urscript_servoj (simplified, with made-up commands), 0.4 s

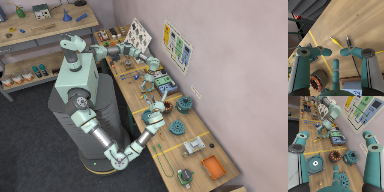R joints 46 43 -34 107 -94 72 -143, 503 -85 302, 15 93 -34, 97 -20 -11, 142, tips 0 -82 147, 71 41 147, -71 41 147. L joints 61 44 -74 88 -111 103 111, 438 192 72, -35 -39 -85, -30 91 -30, 25, tips 0 20 133, 18 -11 133, -18 -11 133. Torso joints 419. Base. Camera 371 -786 1220, 4 62 -78, 100 -7 0
right: servoj([0.8007, 0.7475, -0.5899, 1.8699, -1.6331, 1.2508, -2.4912])
right: rq_move(0)
right: set_thumb([0.000, -0.082, 0.147])
right: set_index([0.071, 0.041, 0.147])
right: set_middle([-0.071, 0.041, 0.147])
left: servoj([1.0621, 0.7606, -1.2870, 1.5272, -1.9376, 1.7963, 1.9331])
left: rq_move(209)
left: set_thumb([0.000, 0.020, 0.133])
left: set_index([0.018, -0.011, 0.133])
left: set_middle([-0.018, -0.011, 0.133])
set_torso([0.419])
set_base([0.000, 0.000, 0.0000])

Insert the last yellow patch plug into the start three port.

left: servoj([1.0117, 0.7411, -1.2824, 1.5166, -1.9389, 1.7641, 1.9952])
left: rq_move(210)
left: set_index([0.018, -0.010, 0.133])
set_base([0.000, 0.000, -0.0001])
